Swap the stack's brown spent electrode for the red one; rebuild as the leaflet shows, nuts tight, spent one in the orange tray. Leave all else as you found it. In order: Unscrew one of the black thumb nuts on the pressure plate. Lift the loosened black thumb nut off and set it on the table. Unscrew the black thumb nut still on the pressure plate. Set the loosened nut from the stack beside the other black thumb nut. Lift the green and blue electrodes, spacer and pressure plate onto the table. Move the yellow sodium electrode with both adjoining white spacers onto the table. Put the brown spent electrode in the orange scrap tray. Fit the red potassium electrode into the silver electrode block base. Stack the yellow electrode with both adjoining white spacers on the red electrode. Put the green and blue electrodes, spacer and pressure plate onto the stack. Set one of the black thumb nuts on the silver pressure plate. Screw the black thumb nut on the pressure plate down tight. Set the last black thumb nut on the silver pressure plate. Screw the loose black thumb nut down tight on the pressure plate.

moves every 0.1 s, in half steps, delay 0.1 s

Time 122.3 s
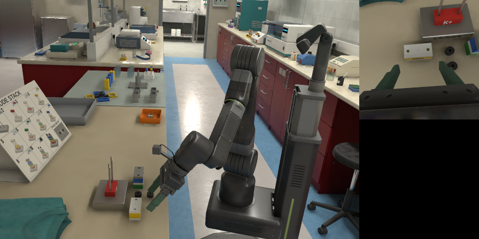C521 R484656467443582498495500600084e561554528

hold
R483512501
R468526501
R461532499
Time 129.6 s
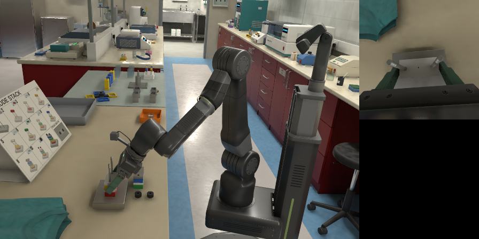C521 R449656487443582497495500600084e547556527

R543472504
R568464513
R583468526
R590484545498500496500
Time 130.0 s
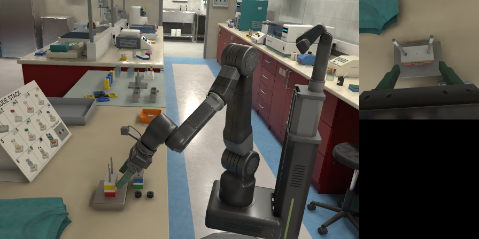C521 R462649489442582497495500600084e559553535

R592500565500500494500
R588514580501500491500
R583522589502500488500
R552526572501500491500
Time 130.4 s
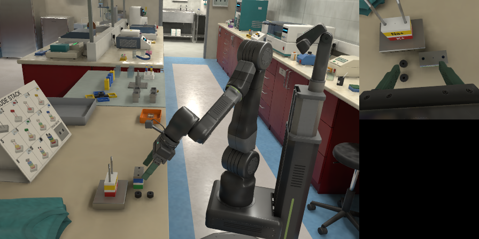C521 R481651505447585497495500600084e575552551

R504530535501500493500
R478526509
R483514501
hold
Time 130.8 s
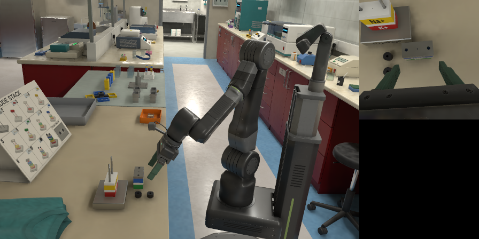C521 R480656510450586498495500600084e573552549

hold
R485512500
R469526498
R461534499
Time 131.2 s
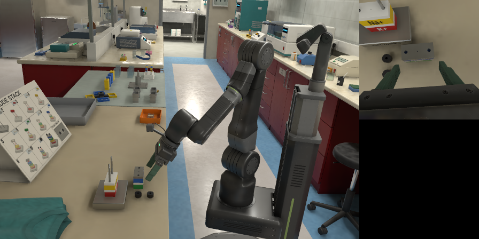C521 R477659510450586498495500600084e569552546

R462532498
R465530499
R470524500
R482514499
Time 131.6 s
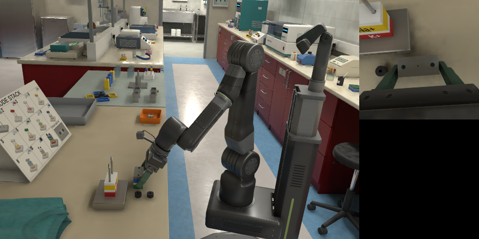C521 R469666509450586498495500600084e559553539

hold
hold
hold
R501500502499500498494
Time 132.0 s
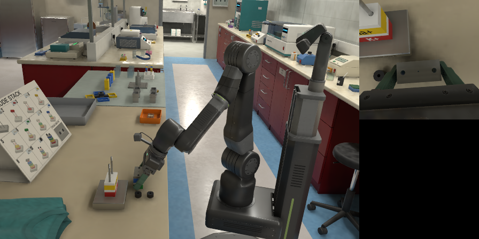C521 R468666509450586498495500600084e558553538

hold
hold
hold
R501500502500500500494
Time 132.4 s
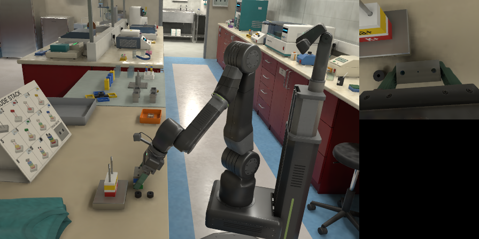C521 R468666509450587498495500600078e558553538

hold
R500498500500500500494
hold
R500494500
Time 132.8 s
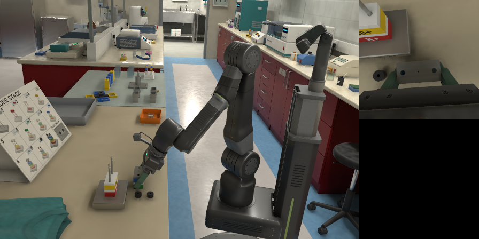C521 R468666509450587498495500600070e558553538

R503464501
R507430501499500503494
R515406494
R516398482
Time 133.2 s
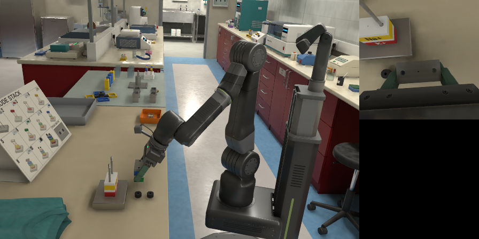C521 R470654509449586497495500600070e567552544

R490400461
R456408442
R434416435
R427422435
